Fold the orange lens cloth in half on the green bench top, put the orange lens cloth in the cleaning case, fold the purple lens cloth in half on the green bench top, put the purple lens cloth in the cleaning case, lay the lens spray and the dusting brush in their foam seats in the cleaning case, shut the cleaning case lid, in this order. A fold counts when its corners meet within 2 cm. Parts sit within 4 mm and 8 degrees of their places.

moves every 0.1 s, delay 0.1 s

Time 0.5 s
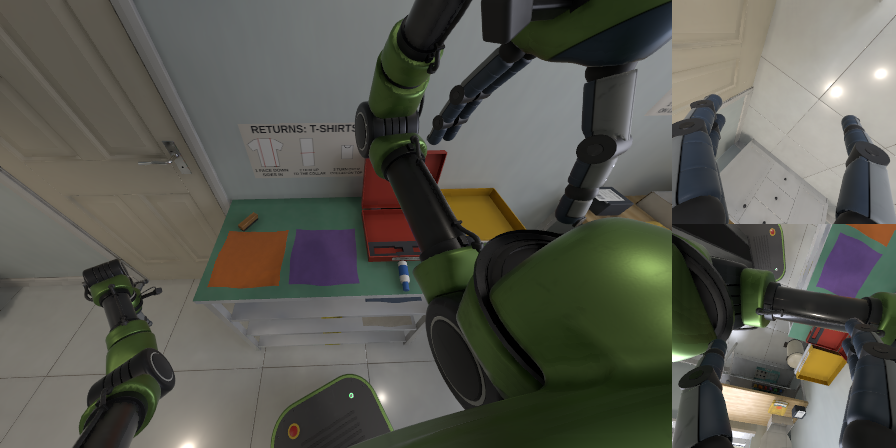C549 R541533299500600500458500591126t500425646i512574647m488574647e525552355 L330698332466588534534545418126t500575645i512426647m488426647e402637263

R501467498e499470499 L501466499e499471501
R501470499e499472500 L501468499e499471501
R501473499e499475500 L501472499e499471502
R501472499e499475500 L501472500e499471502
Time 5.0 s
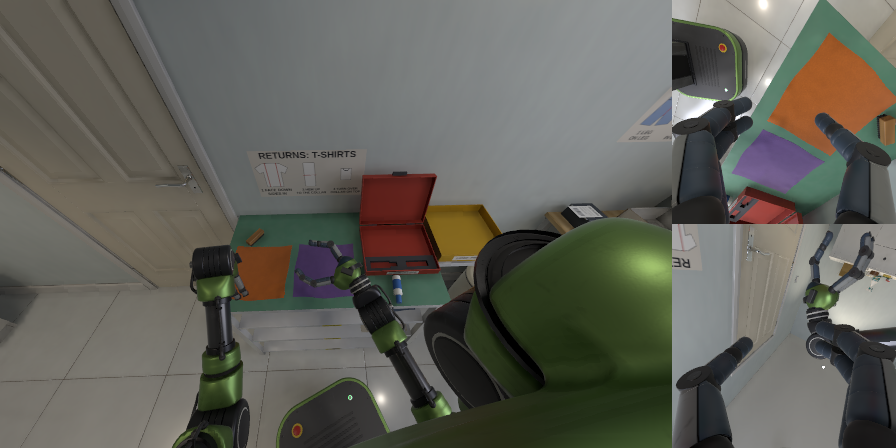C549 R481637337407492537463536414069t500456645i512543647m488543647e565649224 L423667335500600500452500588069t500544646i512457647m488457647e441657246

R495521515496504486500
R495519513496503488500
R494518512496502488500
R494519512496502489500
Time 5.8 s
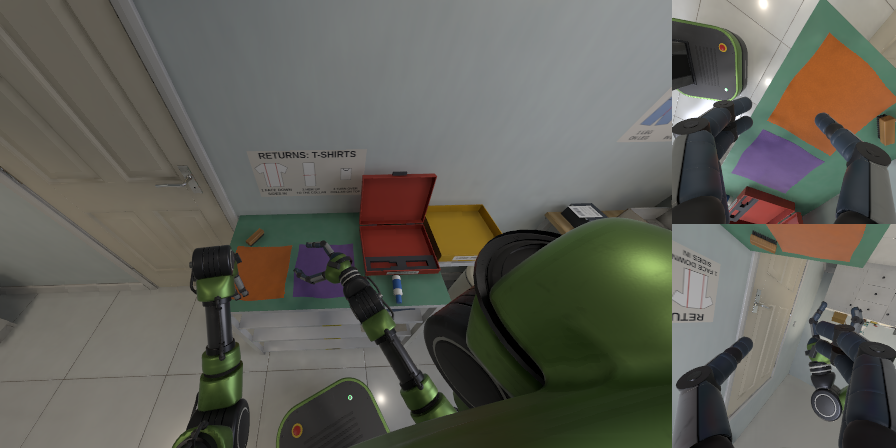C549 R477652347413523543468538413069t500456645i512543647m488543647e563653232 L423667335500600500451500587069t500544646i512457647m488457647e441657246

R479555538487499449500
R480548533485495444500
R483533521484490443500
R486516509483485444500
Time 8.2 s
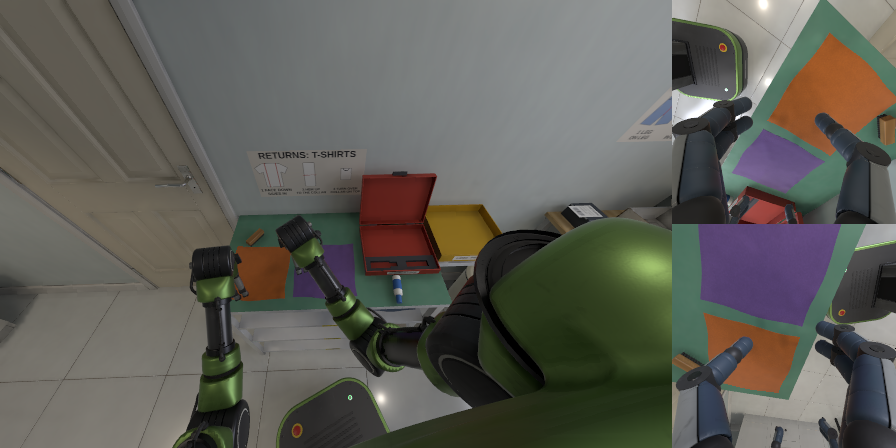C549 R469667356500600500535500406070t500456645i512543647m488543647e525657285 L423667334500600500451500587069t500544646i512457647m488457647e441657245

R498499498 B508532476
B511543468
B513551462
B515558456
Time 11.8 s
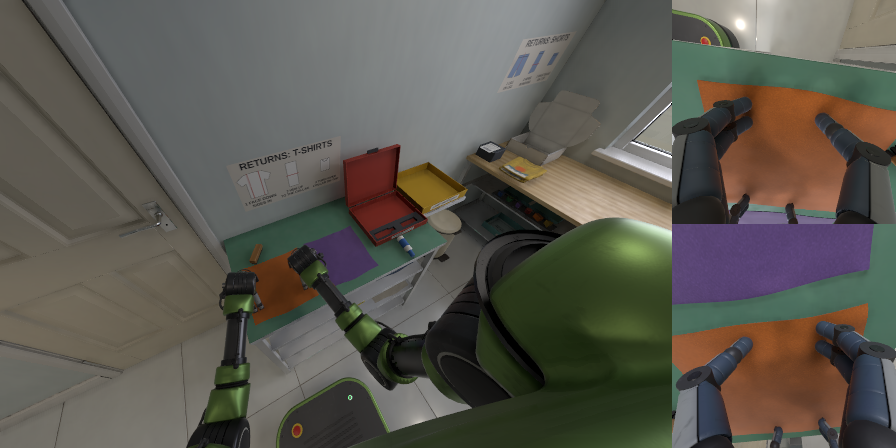C549 R470706360500600500537500407070t500456645i512543646m488543647e532659279 L425706339500600500451500587070t500544646i512457647m488457647e442659238

hold
Ri500501500m500501500
hold
Rt500503500i500498500m500498500 L501501499t500498500i500502500m500502500
Rt500507500i500494500m500494500 L502502500t500493500i500505500m500505500
R499501499t500511499i500491500m500491500 Lt500489499i500509500m500508500
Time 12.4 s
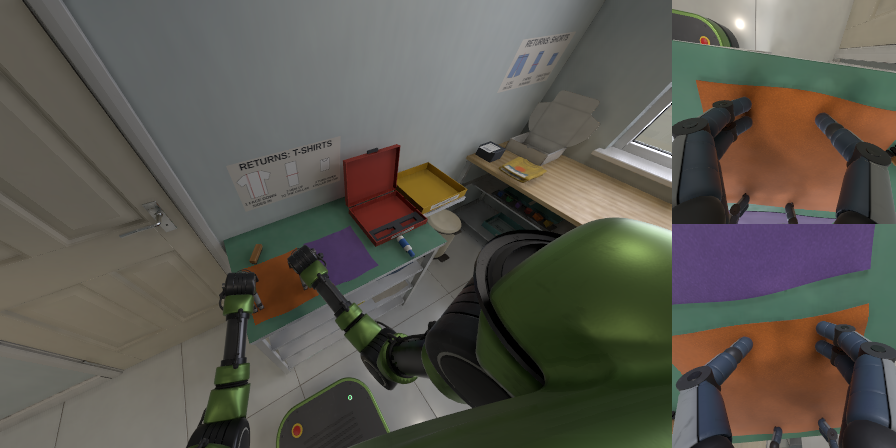C549 R470706361500600500537500407069t500456645i512543646m488543646e532659279 L424706339500600500451500587070t500544646i512457646m488457647e442659238

R499501499t500512499i500489500m500490500 Lt500488498i500510499m500510499
Rt500511498i500489499m500489499 Lt500489498i500511499m500511499
Rt500507499i500490499m500490499 Lt500491499i500511499m500511499
Rt500503500 Lt500496500
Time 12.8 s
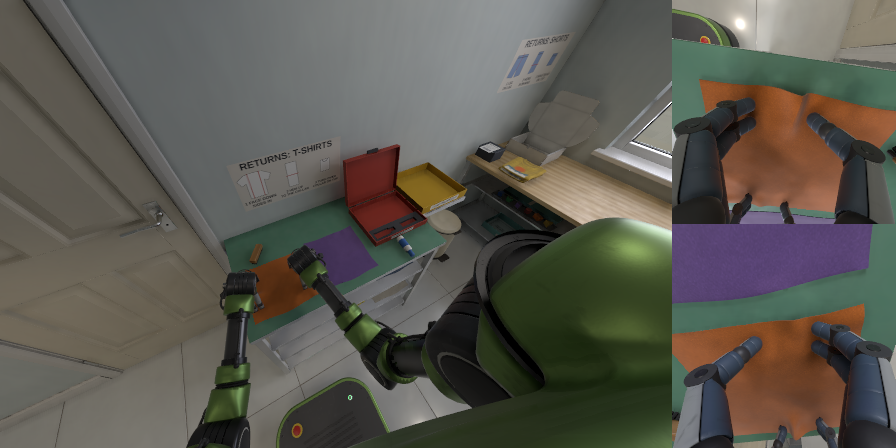C548 R469706361500600500537500407051t500468644i512537646m488536646e532659279 L425706339500600499451501587053t500533644i512462646m488462646e442659239

Ri500494500m500495500 Li500508500m500507500
Rt500497501i500497500m500498500
Rt500494501i500500501m500501501 Lt500501501i500506500
Rt500494501i500501501m500502501 Lt500502501m500502500
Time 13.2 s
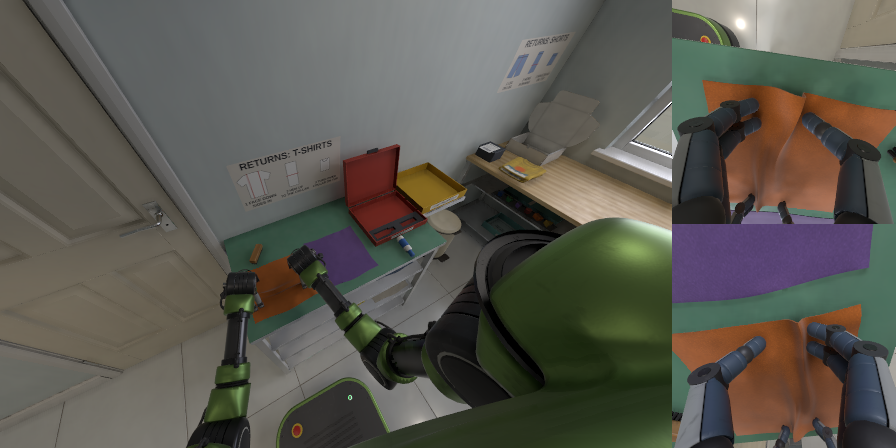C548 R469706361500600500537500407045t500471644i512533646m488532646e532659279 L425706339501600499451501587045t500529644i512465646m488468646e442659239

Ri500501501 Li500505500
hold
Rt500502500i500499500m500499500 Lt500499500i500506500m500503500
Rt500507499i500495499m500495499
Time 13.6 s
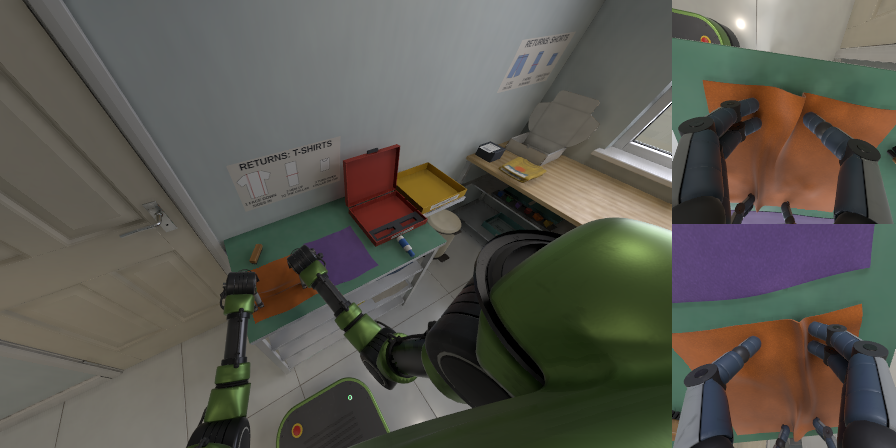C549 R469706361500600500537500407052t500466645i512534646m488534647e532659279 L425706339501600499451501587046t500530645i512465646m488468646e442659239

Rt500511498i500492499m500492499
Rt500511498i500491499m500491499
Rt500508498i500490499m500490499 Lt500496499i500509499m500506499
Rt500507499i500490499m500491499 Lt500492498i500512499m500509499
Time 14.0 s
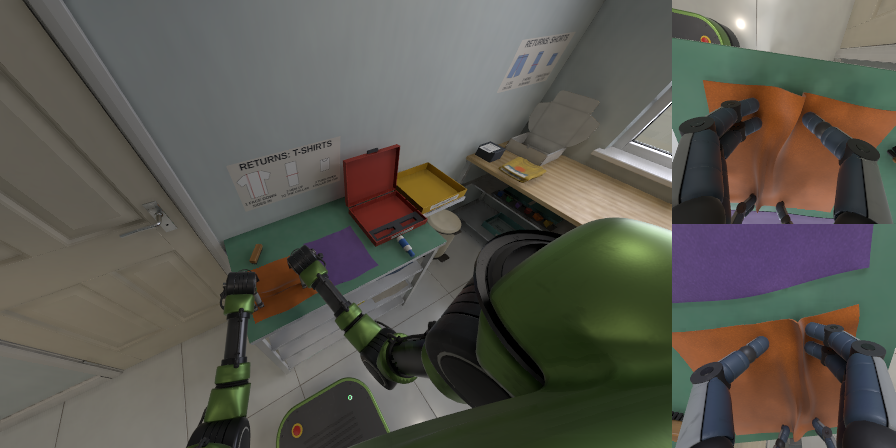C548 R469706361500600500537500407037t500476644i512530646m488529646e532659279 L425706339500600499451501587045t500529645i512465646m488468646e442659239

Rt500506499i500491499m500491499 Lt500492498i500513499m500509499
Ri500492499m500492499 L499501500t500493499i500513499m500507499
Rt500504499i500493499m500492499 Lt500495499i500514498m500506499
R501501500t500504499i500493499m500493499 Lt500496499i500513498m500505499
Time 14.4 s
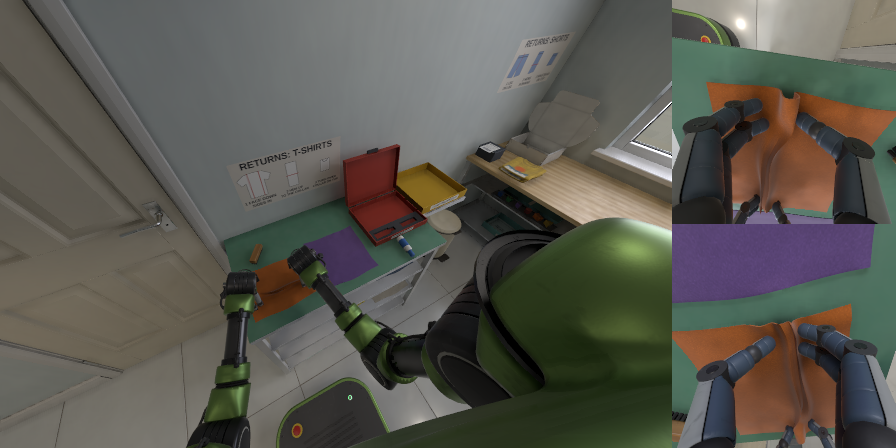C549 R469706361500600500537500407023t500482643i512522645m488522645e532659279 L425706339500600499451501587030t500521643i512470646m488477645e442659239

Rt500504500m500493499 Lt500496499i500511498m500505499
Rt500504500i500496500m500493499 Lt500496500i500509499m500504500
Ri500497500m500493499 Lt500496500i500506500m500504500
Rt500503500i500497500m500493499 L500500499t500496500i500506500m500504500
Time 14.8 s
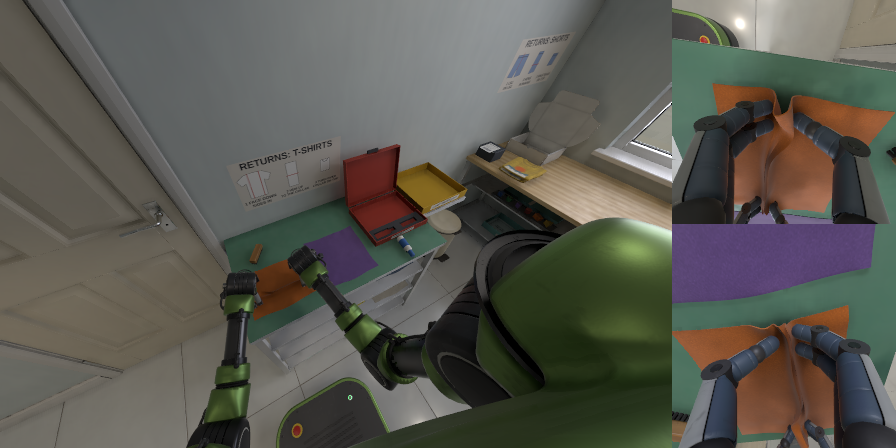C549 R469706360500600500537500407014t500487642i512516644m488519645e532659279 L425706339500600500451500587017t500516642i512481645m488482645e442659238

Rt500503500i500496500m500493499 Lt500496499i500506499m500505499
Rt500503499 Lt500496499i500506499m500505499
Rt500503499i500496499m500495499 Li500505499
Rt500503499i500495499 Lt500497500i500504500m500504500
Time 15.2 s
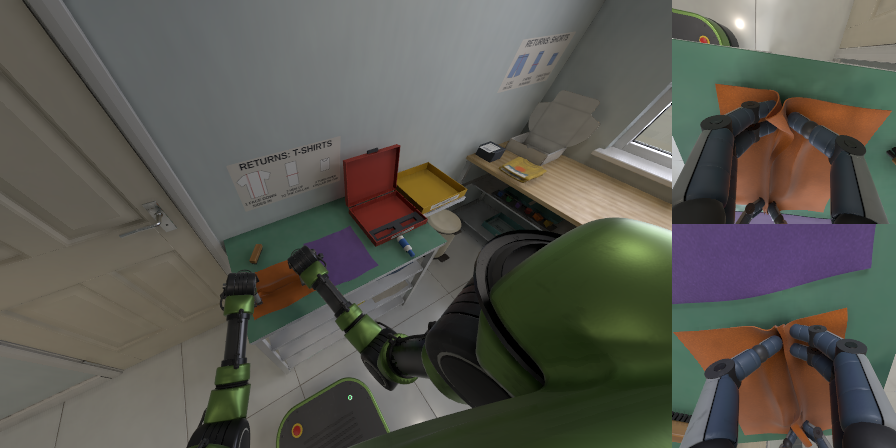C549 R469706360500600500537500407007t500490642i512514645m488513644e532659279 L425706339500600500451500587008t500512642i512486644m488486644e442659238

hold
Rt500502500m500497500 Lt500497500i500503500m500503500
Rt500502500i500497500 Lt500497499i500504499m500504499
Lt500496499i500505499m500504499
Rt500503499i500497499m500496499 Lm500504499
Rt500504499i500496499
Li500504499m500504499
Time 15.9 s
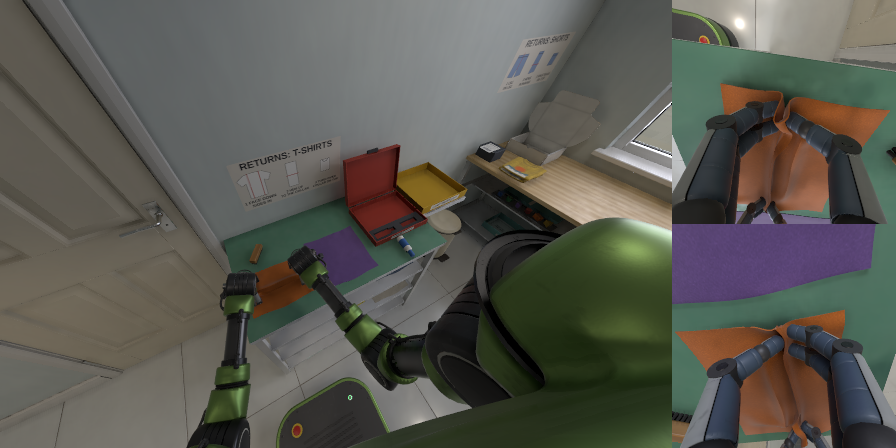C549 R469706360500600500537500407002t500492642i512511644m488511645e532659279 L425706339500600500451500587003t500509642i512489645m488489644e442659238

R501496499 L500497499t500497499
R501490498m500496499 L501490498
R501483497t500504499i500496499 L501484497t500496499i500504499m500504499
R501479496m500496499 L502479496m500504499
R501481496 L502481496
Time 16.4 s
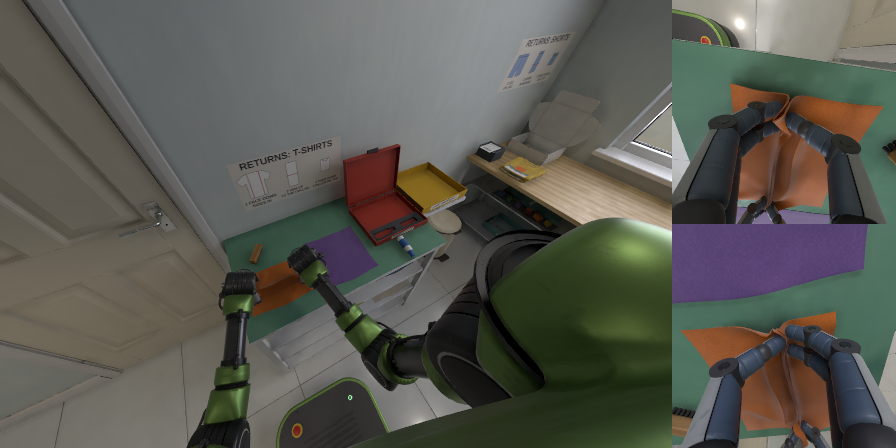C549 R470703360500600500537500407000t500493642i512510644m488510645e532659278 L425703338500600500451500587001t500508642i512491645m488490645e443659237

R501487497t500504499i500496499 L502487497t500496499i500504499m500505499
Rm500496499
Rm500495499
Lt500495498i500505498m500505498
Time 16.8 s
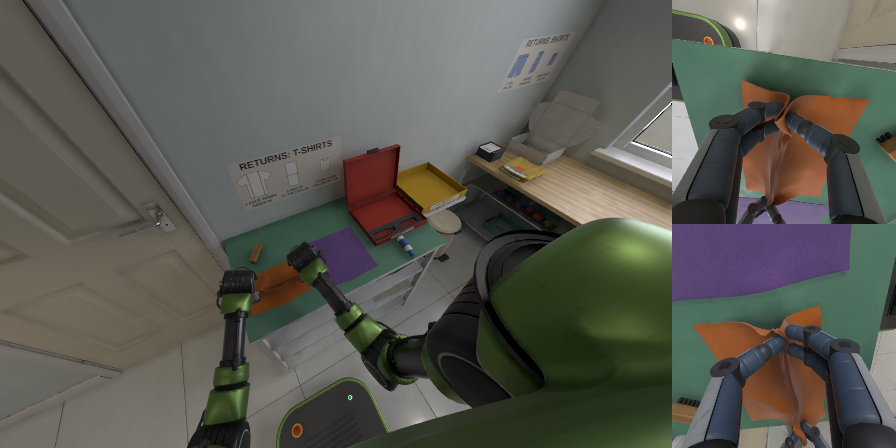C549 R470699359500600500537500407000t500493643i512509645m488509645e532659278 L425700338500600500451500587001t500509643i512491645m488490645e443659238

Rt500505498i500495498
Rm500495498
Ri500495499
R501494498 L501493499
R501485497 L501485498
R502471495i500495498 L502471496
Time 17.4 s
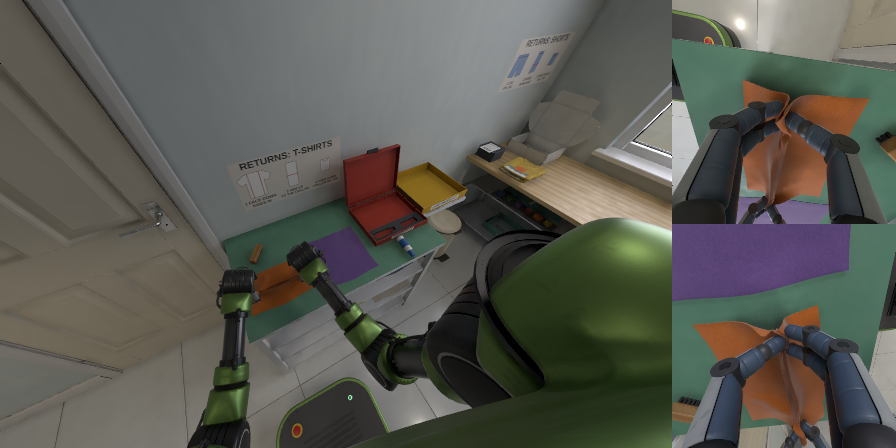C549 R470699359500600500537500407000t500493643i512509645m488509645e532659278 L426699338500600500451500587001t500508643i512491645m488491645e443659238

R504458492m500494498 L504458492
R508450483t500506498 L509450483
R515449471 L515449470
R522457457 L521457456
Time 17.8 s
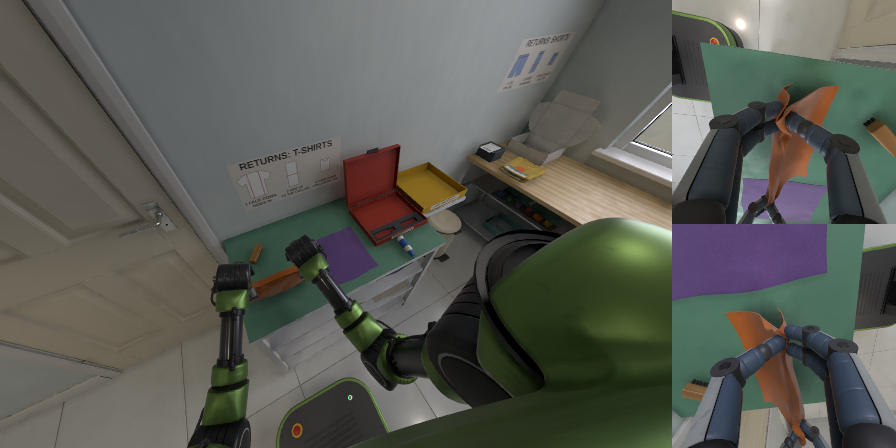C549 R471686356500600501537501407000t500493643i512509645m488508645e532659278 L427686335500600500451500587001t500508643i512491645m488491645e443659238

R528468446 L526468445
R530477439i500494498 L530477438
R532483436 L531483436
R530494440 L529494441
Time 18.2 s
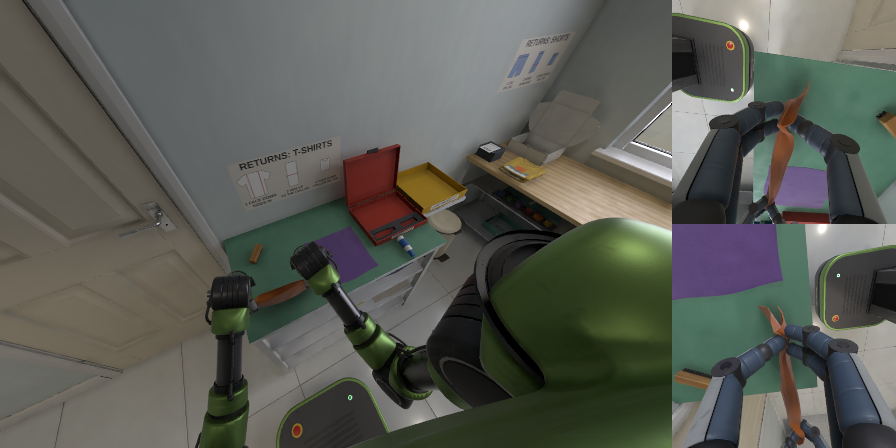C549 R479676340500600501537501407000t500493643i512509646m488508646e538661270 L435676318500600501451499587000t500508643i512491645m488491645e444660228

R526507448 L525508449
R518525464 L518525463
R510538480 L510537479
R500541501498500499500 L499540500498500499500
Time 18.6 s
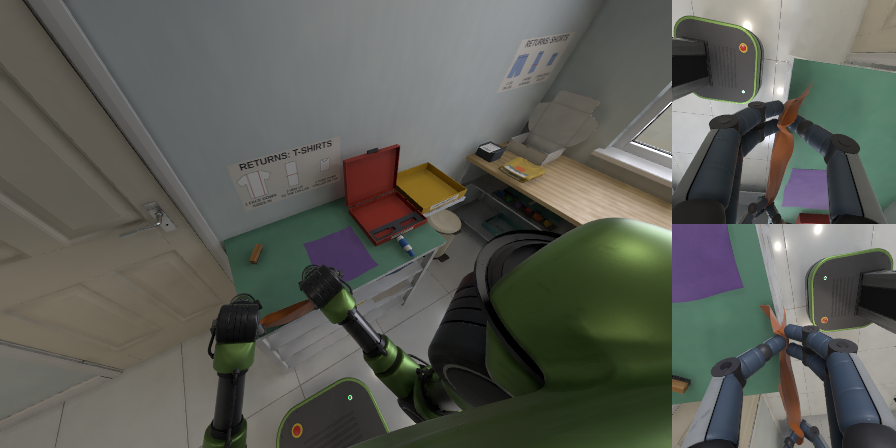C548 R486678325500600501537501407000t500493643i512509646m488508646e551661259 L442679303500600500451500587000t500508643i512491645m488491645e444661213

R490536520496500498500 L490536520496500498500
R482526537494500498500 L482527537494500497500
R476518547493500497500 L477519547493500496500
R474515552492500496500 L474515552493500496500
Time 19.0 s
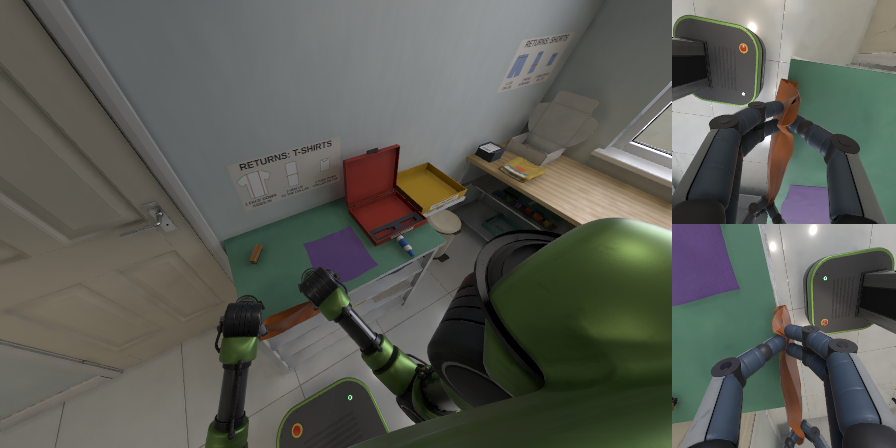C548 R483690331502600496537496407000t500493643i512509646m488508646e550661260 L439690309502600496451505587000t500508643i512491645m488491645e444661213

R473515554492500496500 L472515554493500496500
R473517555492500496500 L472516555492500496500
R473518556492500496500 L472518556492500496500
R473518554492500496500 L473518554492500496500
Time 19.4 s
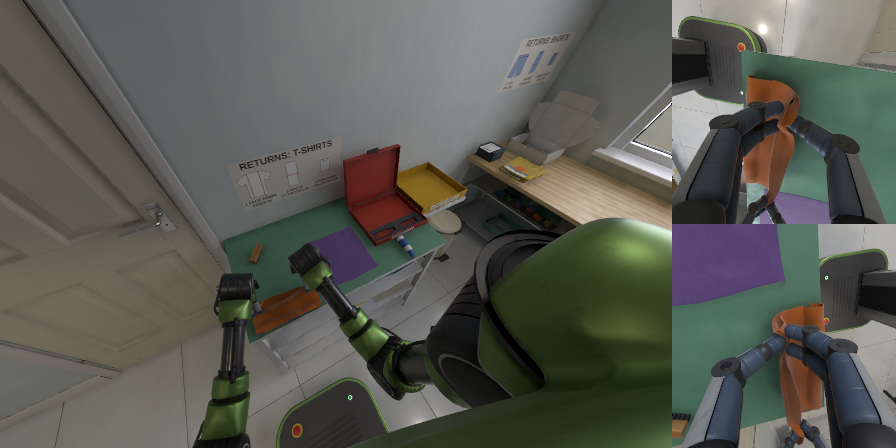C549 R475695347507599487536485408000t500493643i512509646m488508646e536660274 L431695326507599486451515586000t500508643i512491645m488491645e443660233

R474517552493500496500 L474518552493500497500
R476516548493500497500 L476516547493500497500
R478514544494500497500 L478514543494500497500
R482511537494500498500 L481511536495500497500
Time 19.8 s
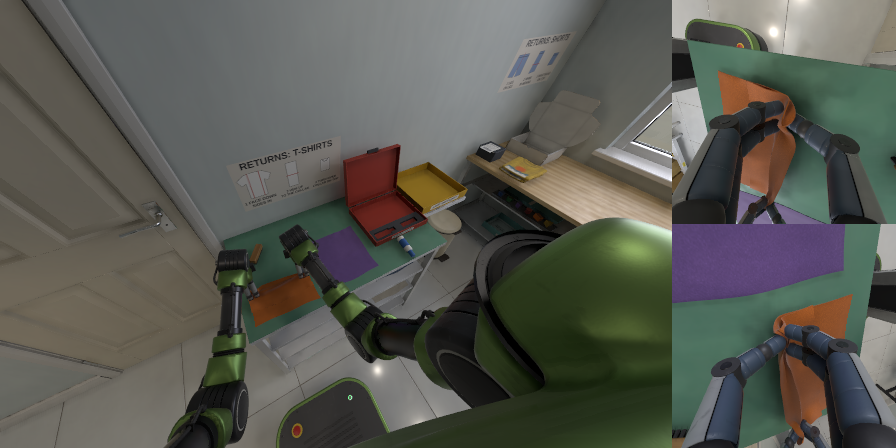C549 R468701364511597477535475410000t500493643i512509646m488509646e523654291 L423701342511597477452525584000t500508643i512491645m488491645e440654253

R485508531496500498500 L484508530496500498500
R490505521497500499500 L489505521497500498500
hold
hold
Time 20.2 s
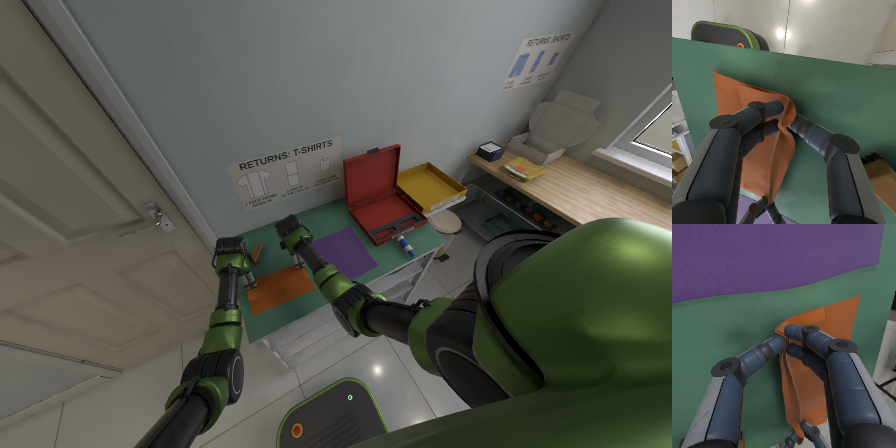C549 R463704373514595472535469412000t500493643i512509646m488509646e515647303 L419704352514595472453531583000t500508643i512491645m488491645e436646266

hold
R500499499501500500500
hold
R500500499
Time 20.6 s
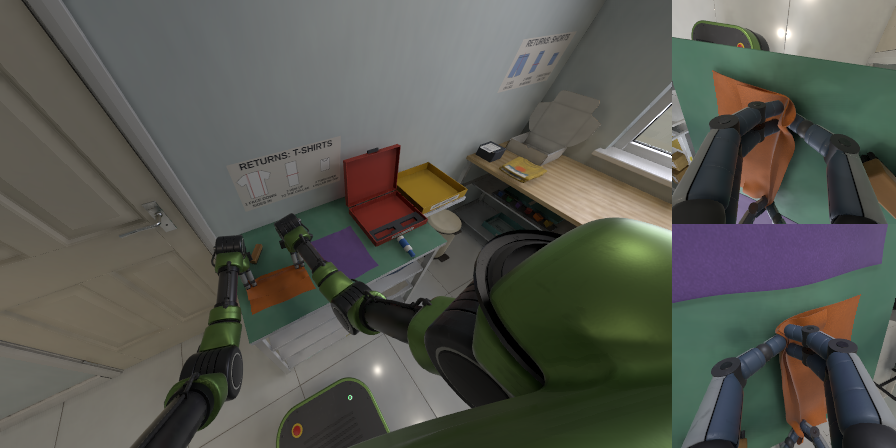C549 R463704374513595472535469412000t500493643i512509646m488509646e514646305 L418704353514595472453531583000t500508643i512491645m488491645e435645268

hold
R501500500t500505498i500495498m500495498 L501499500t500497499i500503499m500504499
R501499501t500501500i500498499m500498499 L501498502t500498500i500502500m500503500
R501499502t500493502i500505501m500505501 L501498503t500499500m500502499
R500498503i500503501m500503501 L500497503t500502501i500499500m500499500
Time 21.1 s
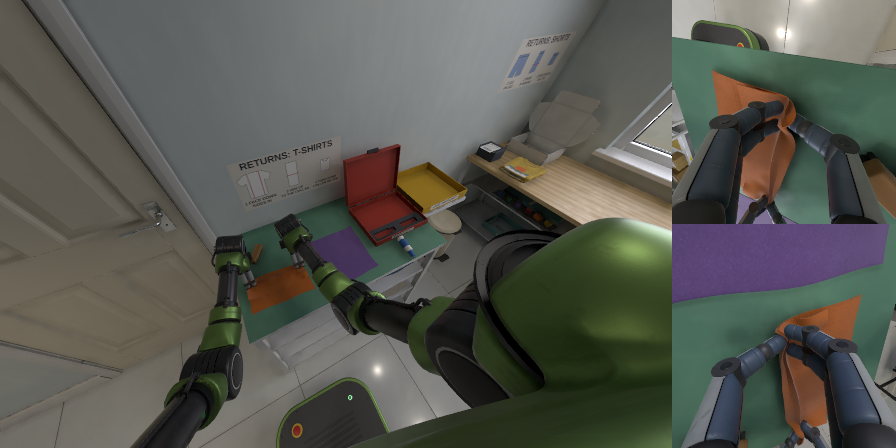C549 R463704374514595472535469411000t500493643i512509646m488509646e514646304 L418704353514595472453531583001t500509643i512491645m488490646e435645268

R499497503t500487502i500509501m500509501 L499498503t500508502i500493501m500493501
R498497503t500495501i500503501m500503501 L499497503t500507502i500495501m500496501
R498496503t500493500i500507500m500508500 L498497502t500510502i500490501m500491501
Rt500499500i500502500m500502500 L499497502t500504500i500496500m500497500
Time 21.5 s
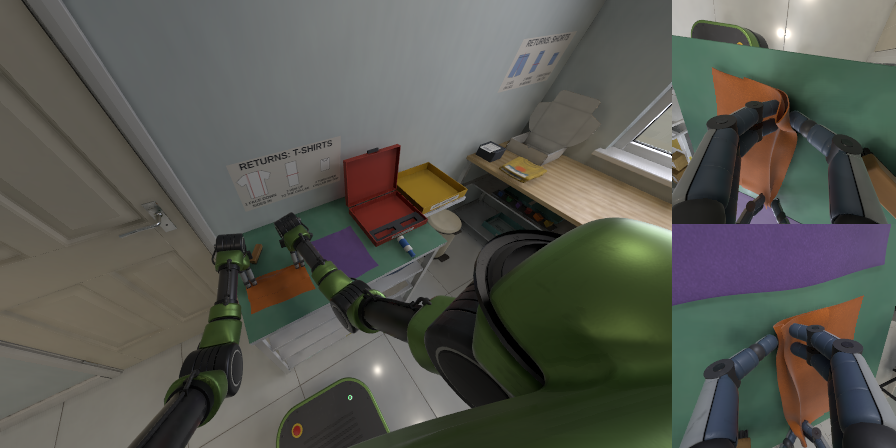C549 R463704375514595472535469411015t500483646i512515647m488515647e513645305 L418704354514595472453531583010t500514645i512487646m488487646e435644270

R499497502t500494500i500507500m500507500 L498497502t500507500i500492500m500492500
R499497502t500498500i500502500m500502500 L499497503t500502500i500498500m500498500
R499497503t500495500i500506500m500505500 L499497503t500505500i500495500m500494500
R499497503 L499497503
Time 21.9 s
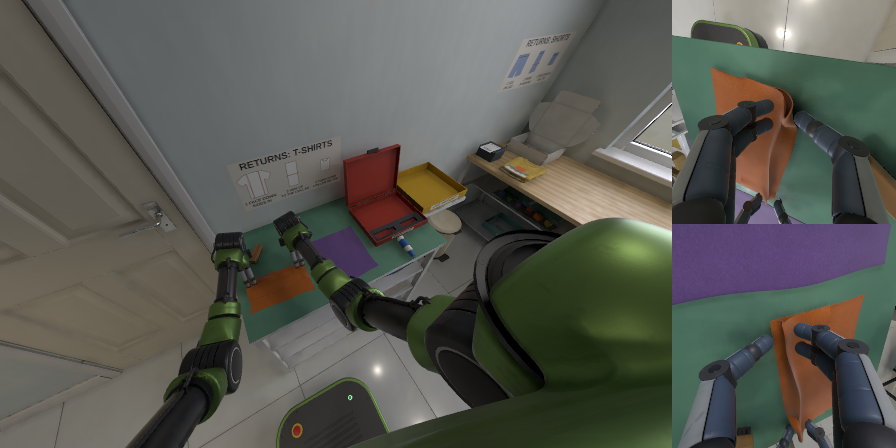C549 R462703376514595472535469411024t500479646i512520647m488520647e513644306 L418703355514595472453531583024t500521645i512480646m488480647e435643271

R499496502501500501500m500503500 L499496502501500501500t500503500i500497500
R500494501503500501500 L499494500503500502500
R500492499505500502500 L500492499505500503500
R501491498506500503500 L501491498506500503500
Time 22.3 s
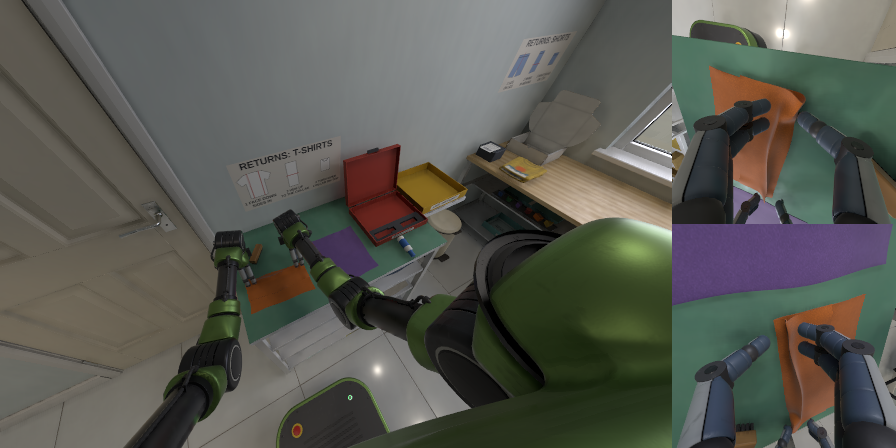C549 R462702377513595473535470411030t500476646i512524647m488523647e513644307 L417702356513595473453530583030t500524645i512477646m488477647e435643271

R501490498506500503500 L501490498507500503500
R501490498507500504500 L501490498507500503500t500501500i500499500m500499500
R502488496508500504500t500497500i500502500m500503500 L502488496508500504500t500503500i500497500m500497500
R504486492510500505500 L504486492509500505500
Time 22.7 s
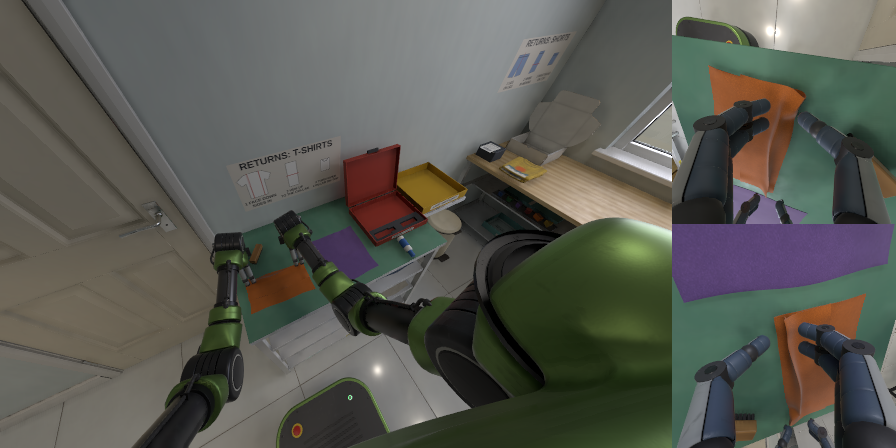C549 R462699377510597480536477409031t500476646i512524647m488523647e515647304 L417699356510597480452522585031t500524645i512477647m488476647e436646267

R505483488511500505500 L506484488511500506500m500498500
R507482485512500506500 L507482485512500506500
R507483485511500505500 L507483485511500505500
R507486487509500505500 L506485487509500504500
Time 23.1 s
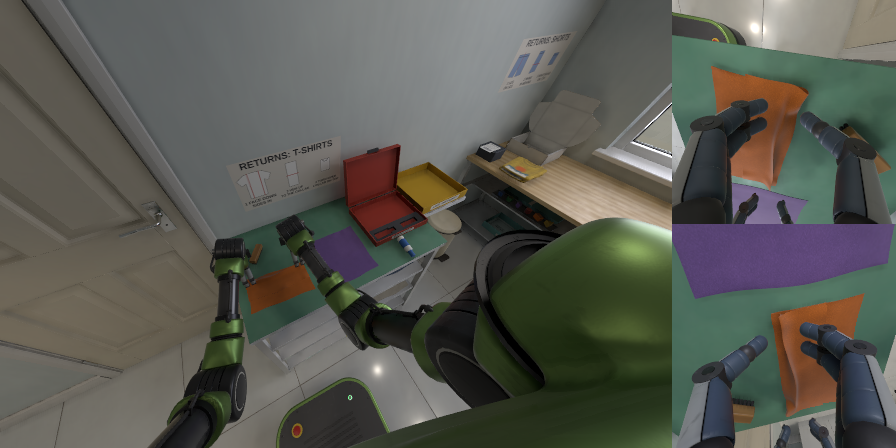C549 R463695375505599491537490408036t500473646i512526647m488526647e519652296 L418695354504599491451510586036t500527645i512474647m488474647e438651259

R504490491506500503500 L504490491507500503500
R502494495504500502500
hold
L501499499
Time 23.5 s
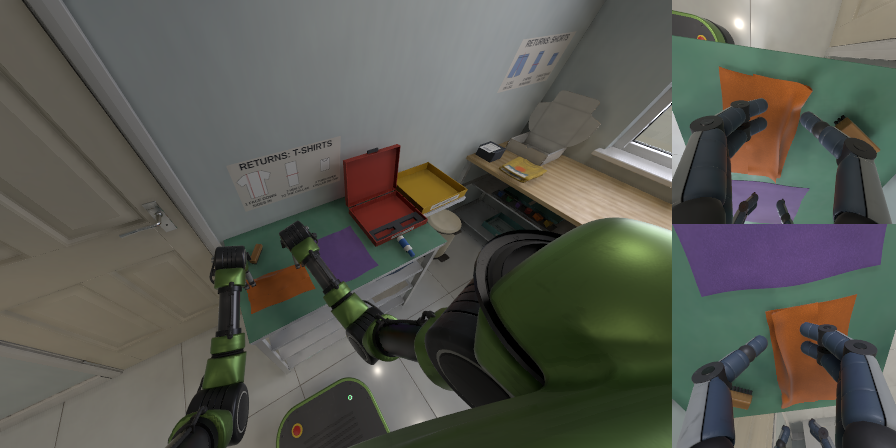C549 R464691372500600500537499407036t500473646i512526647m488526647e523655290 L419691351500600500451500587036t500527645i512474647m488474647e440654252

hold
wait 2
Lt500501500i500499500m500499500
R501501498502500501500t500495500i500505500m500505500 L500501498502499502500t500505500i500495500m500495500
R501503497506500503500 L500503497506499503500
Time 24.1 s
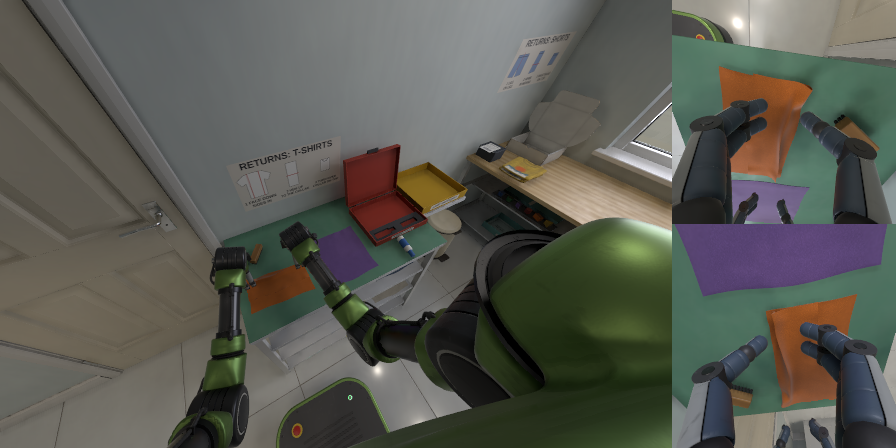C549 R464691372500600500537500407036t500473646i512526647m488526647e524655290 L420691351500600500451500587037t500528645i512474647m488473647e440654252

R502507495510500505500 L501507495510499506500
R502509493515500507500 L501509494514499508500
R503511492518500509500 L501512493518499509500
R503513491520500511500 L500514493520499510500
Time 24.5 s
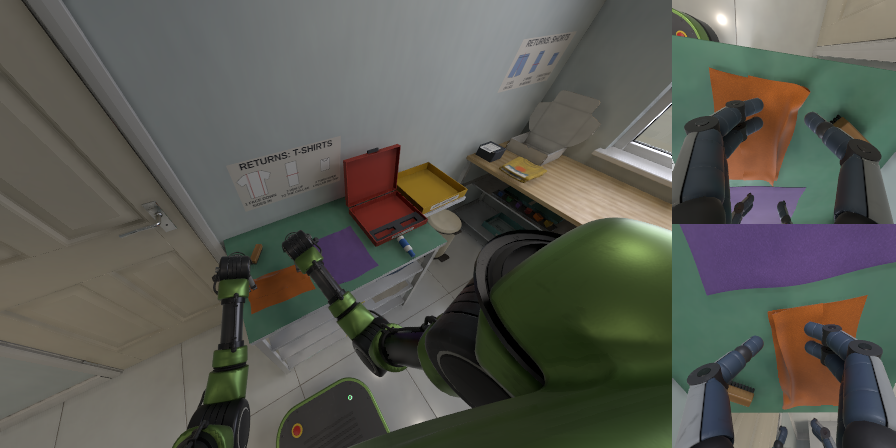C549 R464693371495599512536513408046t500468646i512530647m488531647e527657285 L420693350494599511450488586046t500532645i512469647m488469647e441657246

R503517492519500510500 L500517493519499510500
R502520493516500508500 L501520494516499508500
R501521495511500505500 L501521496511499505500
R500519497 L501520498
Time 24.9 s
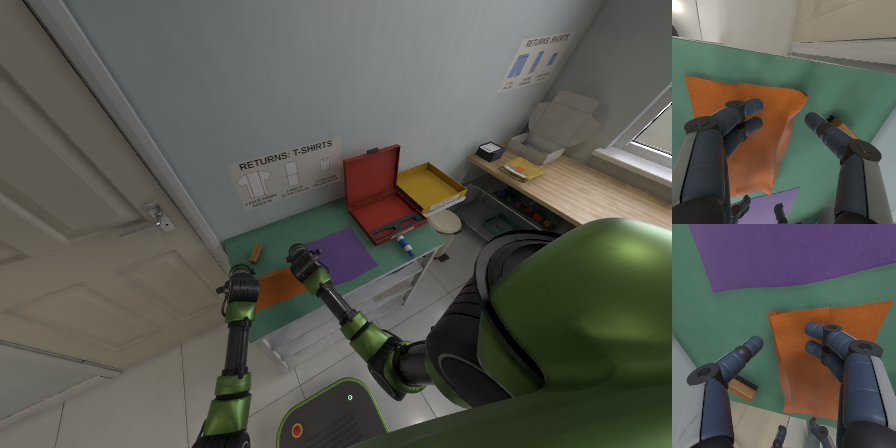C549 R465698370486594531534534412046t500468646i512531647m488531647e536660274 L419698349484594530451466580046t500532645i512469647m488469647e443660233

R500514498 L500514499
hold
hold
hold
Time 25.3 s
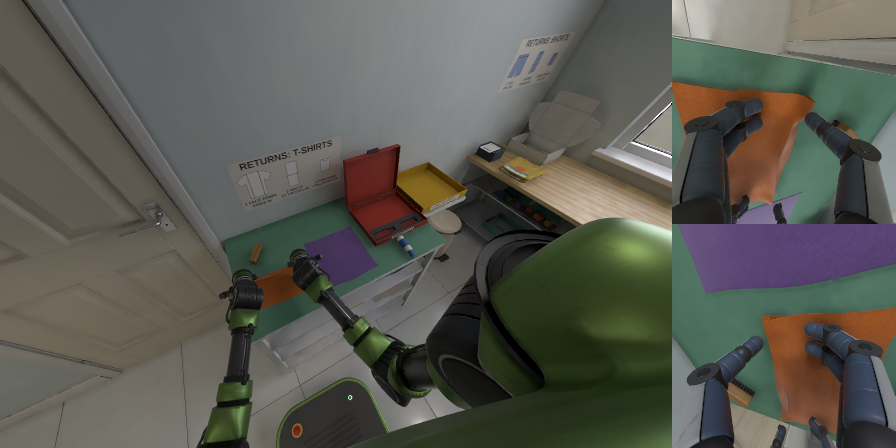C549 R465703369484593534534537414046t500468646i512530647m488531647e538660271 L419703349483593533451463579046t500532645i512469647m488469647e444660230

Ri500501500
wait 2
Ri500502500 L501500499i500499500
R502500497 L502501497
R504500493 L503501493500501501500
R507500488i500502500 L505500489
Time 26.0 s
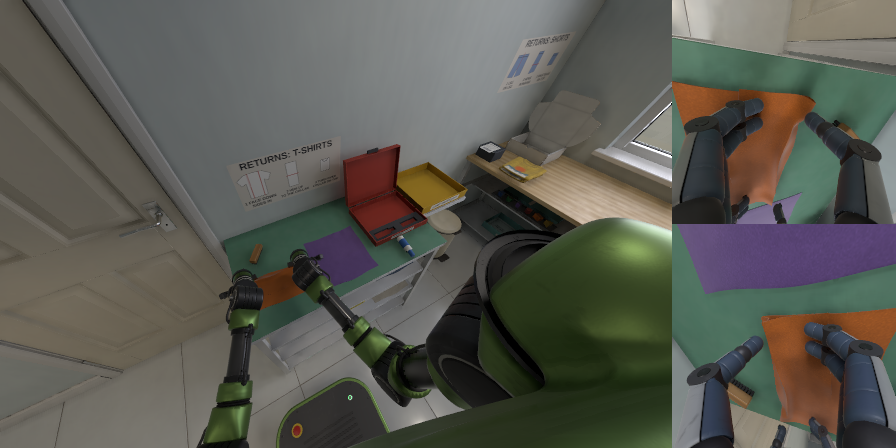C549 R465703369484593534534537414046t500468646i512530646m488531647e538661271 L419703349483593533451463579045t500532645i512470646m488469647e444660230

R510500483500501500500 L508500484i500498501
R512499479 L510500481500501500500i500497501
R513500478500502501500i500503501 L511500479500502500500
R512499479 L510500480
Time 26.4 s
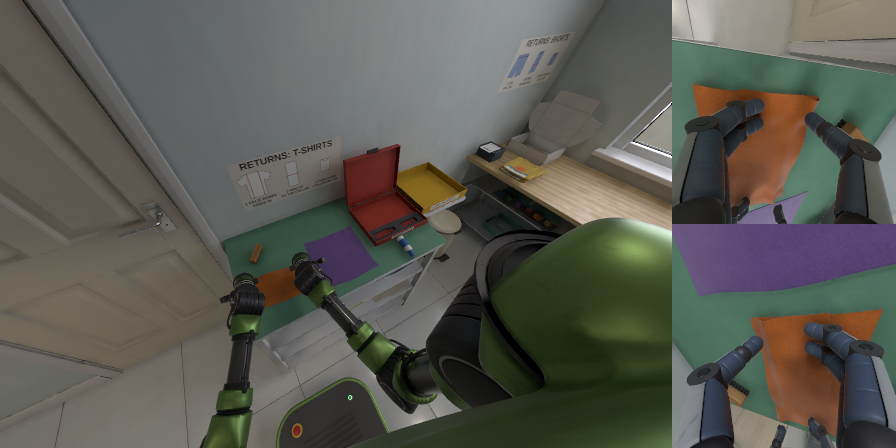C549 R467703365485593534533537413045t500468646i512530646m488530647e541661268 L421703345483593533452463579045t500532645i512471646m488470646e444661226

R511500481i500503501 L508500482i500496501
R508500486500501500500 L506500487
R505500491 Li500495501
R502495496 L502495496
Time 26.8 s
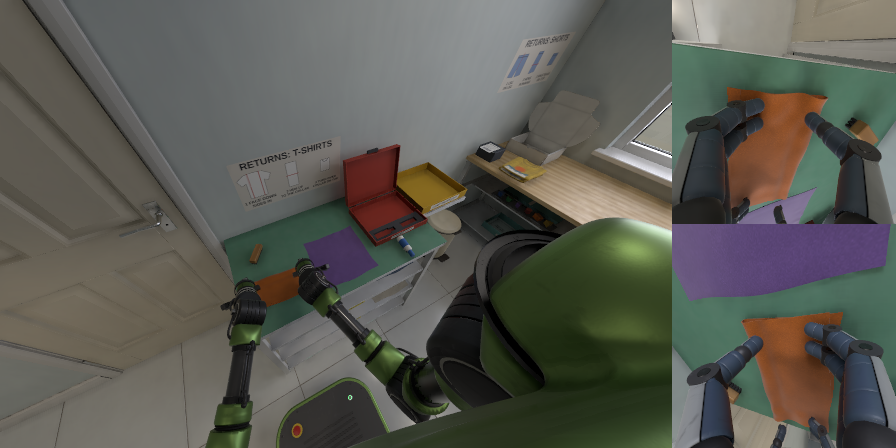C549 R470703359484593534532538413046t500468646i512530647m488531647e546661263 L424703339483593534453463580045t500532645i512471646m488470646e444661220

R501487498 L501486499
R498478504496500498500t500501500i500499500m500499500 L499478503496500498500t500499500i500500501m500501500
R495473511489499494500t500505499i500495499m500496499 L497472509489500494500t500496499i500506499m500503499
R491473519482499491500t500504500i500496500m500496500 L495473516482500491500t500497500i500505499m500503500
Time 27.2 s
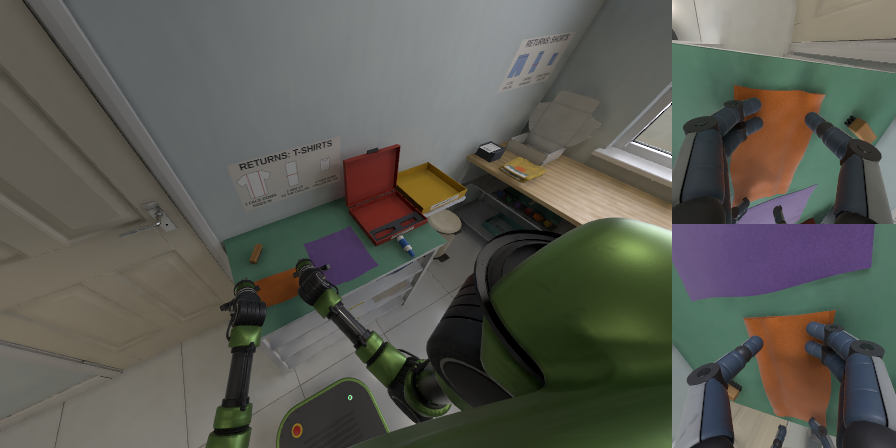C549 R471700358485593534531537412046t500468646i512532647m488531647e546661263 L424700338484593533453463580047t500532645i512467647m488469647e444661220

R488477524477498489500i500498500m500498500 L493477520477501488500m500502500
R488482523477498489500t500506499i500495499m500495499 L494482520477501488500t500494499i500504499m500505500
R490486519480498490500t500502500i500498500m500499500 L495485516481501490500t500499500i500501500m500501500
R494489512486498493500t500505499i500495499m500496499 L497489509486500493500t500495499i500504499m500503499
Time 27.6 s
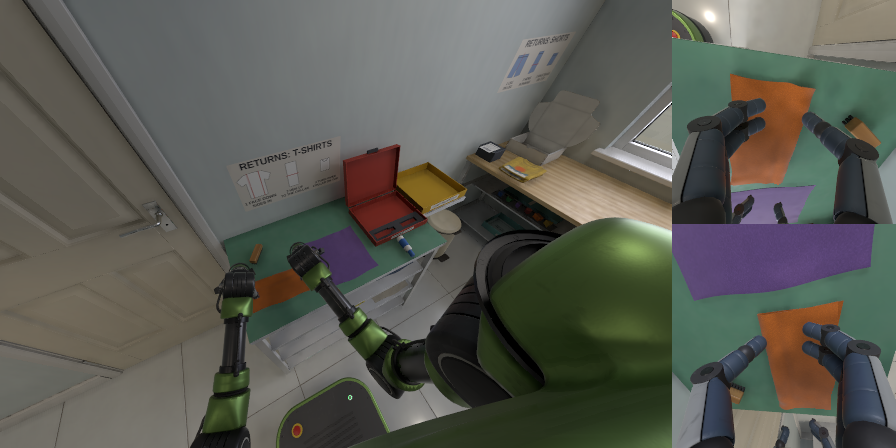C549 R468693364494599513535514407038t500473645i512528647m488527647e533659277 L423693343494599512451486586039t500528645i512472646m488473646e443659237

Rt500498500i500500501m500501500 L499493504t500501500i500499500m500499500
Lt500501501i500500501m500500501
R500498500t500497501m500501501
hold
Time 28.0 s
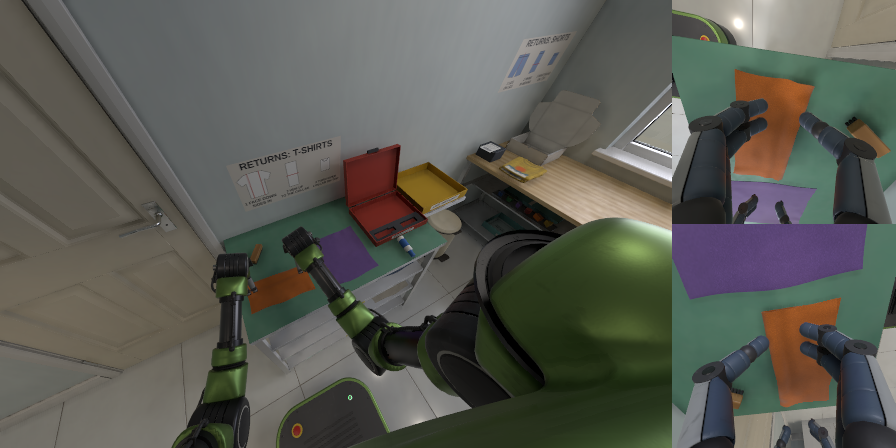C549 R467691367500600500537500407035t500474645i512526647m488525646e527657285 L422691345500600500450500587035t500526645i512474646m488474646e441656247

hold
hold
L500499499
R499502500t500503499i500497499m500498499 L499501501t500497499i500503499m500503499
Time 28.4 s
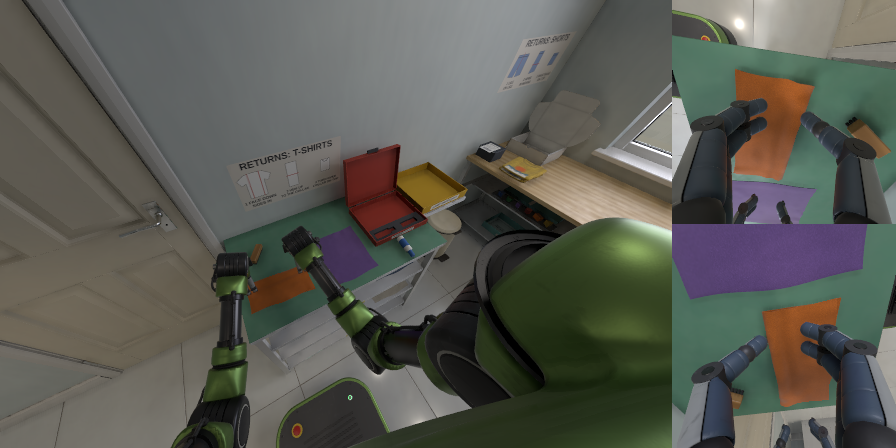C549 R467691367500600500537500407037t500472646i512526647m488526647e527657286 L422691346500600500450500587037t500527646i512474647m488474647e441656247

R497507503499500500500t500506498i500494498m500495498 L497506505499500500500t500494498i500505498m500505498
R493514507498500499500t500502499i500497499m500498499 L495513512498500499500t500498499i500502499m500502499
R489521512497500499500t500504499i500497499m500497499 L492521519497500498500t500496499i500503499m500503499
R488526513497500498500t500498501i500502501m500501501 L491526522497500498500t500502501i500499501m500499501
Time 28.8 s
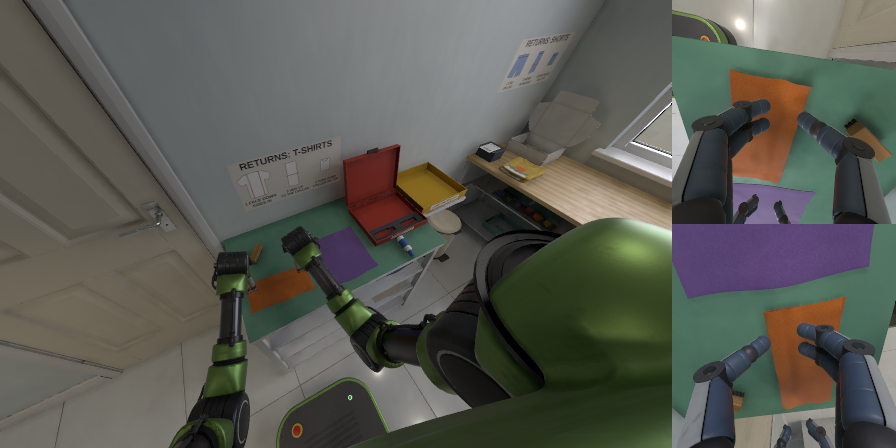C549 R465693369501600499537499407029t500476644i512522646m488523646e526656287 L421693348501600498450502587029t500524644i512477646m488477646e441656249

R489528512497500498500 L491528520
R492527508t500498501 L494526514498500499500t500502501
R496523504499500500500 L496522507
R499517500 L499517502
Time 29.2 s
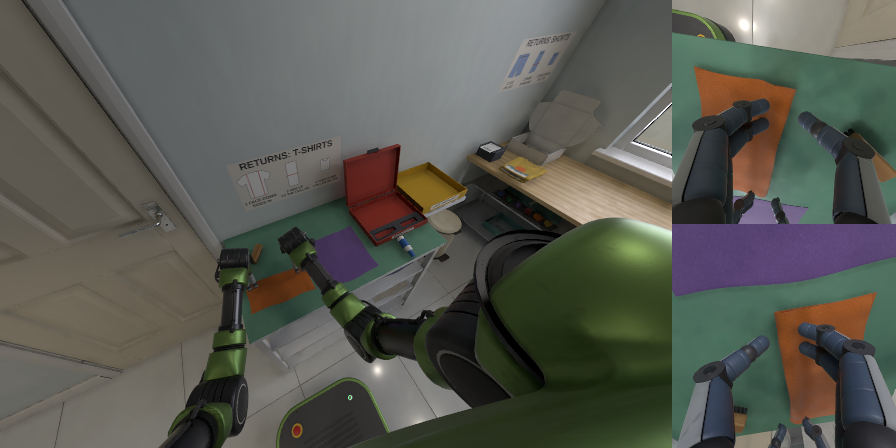C549 R462702372503600496537495407032t500475645i512524647m488524646e522654291 L419702354502600495450505587032t500525645i512476647m488476647e439653255

hold
R500504499
hold
hold
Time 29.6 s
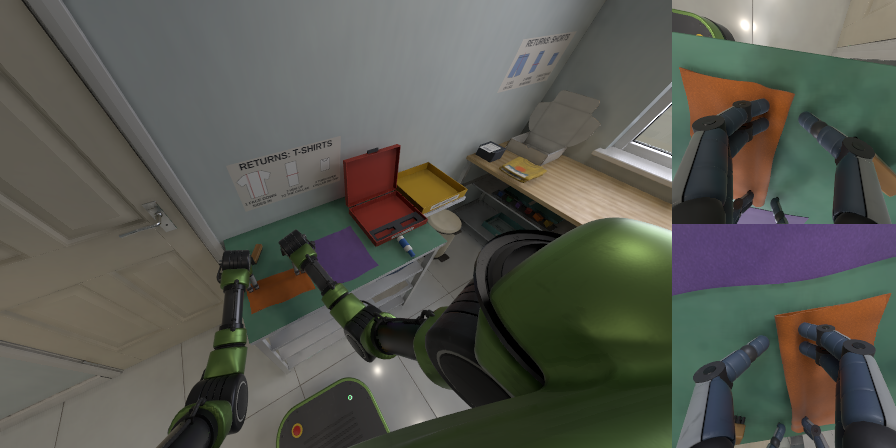C549 R462706372502600495537495407032t500475645i512524647m488524646e522654292 L418705354502600495450506587032t500525645i512476647m488476647e439652256

hold
R501500498 L501500498
R501500497 L501500497
R503501495 L502500495
R504501493 L503500493
R505501491 L504500491
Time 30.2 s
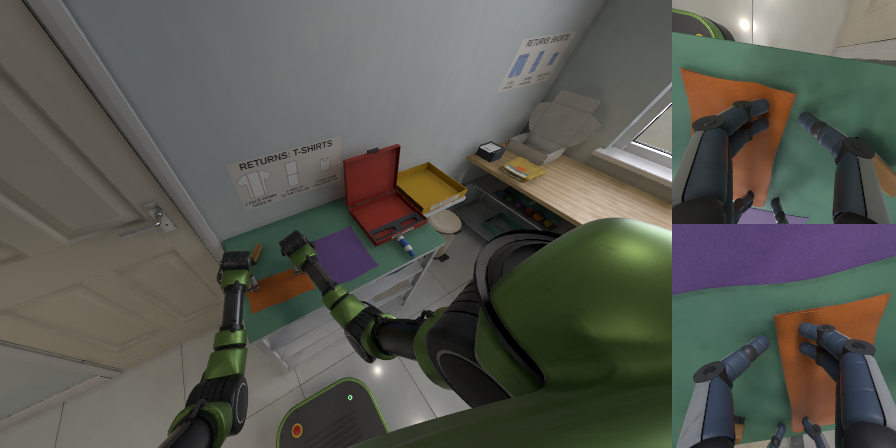C549 R462706372502600496537495407032t500475645i512524647m488524646e522654291 L419706354502600495450505587032t500525645i512476647m488476647e439653256

R505500490 L505500490
R505500490 L505500491
R504501492t500504500i500497500m500497500 L504500492t500497500i500503500m500503500
R504501493t500503499m500498499 L503500493t500497499i500503499m500503499
